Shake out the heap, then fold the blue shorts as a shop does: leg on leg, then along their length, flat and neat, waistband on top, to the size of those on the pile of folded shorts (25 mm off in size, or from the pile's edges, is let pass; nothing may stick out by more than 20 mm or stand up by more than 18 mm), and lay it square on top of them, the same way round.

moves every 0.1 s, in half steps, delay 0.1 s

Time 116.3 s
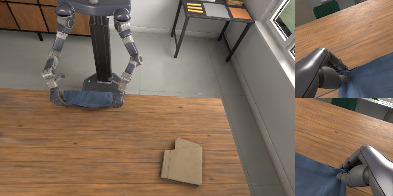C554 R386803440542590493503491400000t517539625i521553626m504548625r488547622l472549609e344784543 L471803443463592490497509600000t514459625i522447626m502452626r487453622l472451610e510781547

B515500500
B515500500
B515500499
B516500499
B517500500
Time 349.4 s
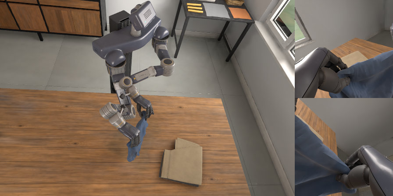C554 R515749350519591462591470472002t518536625i522554627m503553626r489544620l472548610e502770412 L528749391515586451409531527005t514464624i521443627m500446626r487450622l472412610e559715468

B512499511
B512499511
B511499510
B511499510
B510499510
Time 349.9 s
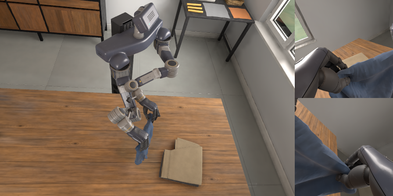C554 R527749346520591463592470476002t518536625i522554627m503553626r489544620l472548610e511770407 L538749387517586452408531523005t513464624i521443627m500446626r487450622l472412610e566715465

B510499509
B510500508
B510500508
B509499509
B508499508
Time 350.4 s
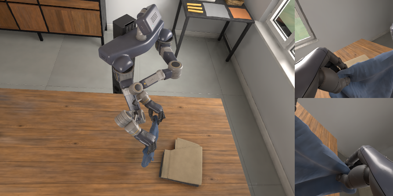C554 R536749343522591464593470479002t518536625i522554627m503553626r489544620l472548610e518770403 L546749385519586452407531520005t513464624i521443627m500446626r487450622l472412610e571715464

B508499507
B507500507
B507500507
B507500506
B507499506
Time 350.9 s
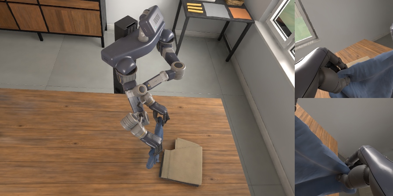C554 R544749341523591464594470482002t518536625i522554627m503553626r489544620l472548610e525770401 L552749383520586453407531517005t513464624i521443627m500446626r487450622l472412610e576715463

B506499506
B505499505
B505500504
R500496504498498499500i496469484 B505500504
R500496504 B504500504
